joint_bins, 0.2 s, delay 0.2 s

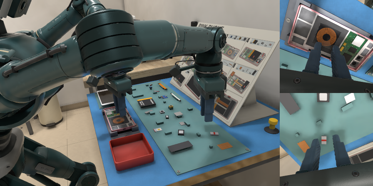R joints 117 40 -124 79 -67 79 -133, 541 -286 63, 1 -1 -100, 28 96 0, 25. L joints 124 -10 -113 94 -54 63 -79, 330 -115 44, 0 0 -100, -22 98 0, 20. Torso joints 264. Base. Camera 222 -734 376, 26 88 -40, 95 -31 -9

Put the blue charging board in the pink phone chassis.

128 128 128 127 128 128 127 57 133 131 116 119 140 128 168 38 128 128 128 128
